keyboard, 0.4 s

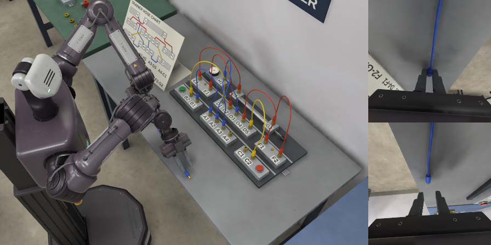R -40 1275 731, 40 74 -53, 81 -1 59, 26. L -268 1307 1130, -29 86 42, -83 -1 -56, 12. Base. Camera 1333, -3 80 59, 100 4 0

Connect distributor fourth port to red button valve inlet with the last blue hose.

R> f21 k1 q1 L> x12
